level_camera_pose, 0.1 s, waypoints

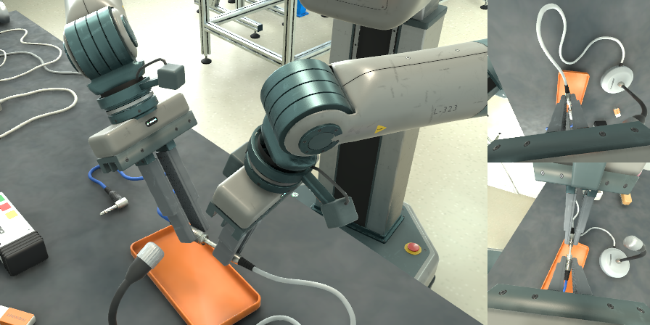R -69 508 537, 39 87 -31, -62 0 -78, 15. L -19 506 498, -29 93 23, -61 0 -79, 11. Camera 608, 0 60 80, 100 0 0
R483627384539587469438500422015 L495627374471593523439500421011

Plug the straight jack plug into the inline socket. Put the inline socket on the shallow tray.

R483627384539586468438500422000 L490627379470593522439500421000
